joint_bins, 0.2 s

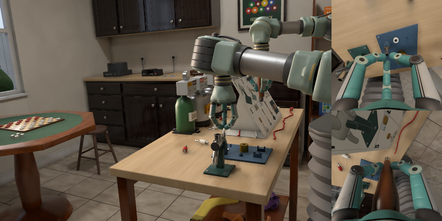R joints 116 41 -107 87 -107 111 -2, 537 -268 213, 0 0 -100, -99 -16 0, 20, tips 0 -17 145, 16 9 145, -16 9 145. L joints 100 7 -101 75 -109 100 -23, 545 -13 115, 0 1 -100, 53 -85 -1, 8, tips 0 15 144, 9 -5 142, -9 -5 143. Torso joints 355. Base. Camera -65 847 411, 71 -67 -21, -70 -71 -7

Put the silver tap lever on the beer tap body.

128 128 128 128 128 128 128 9 128 128 128 128 128 128 128 128 128 123 128 127 129 126 124 131 42 128 131 130 133 125 130 124 125 130 128 128 128 128
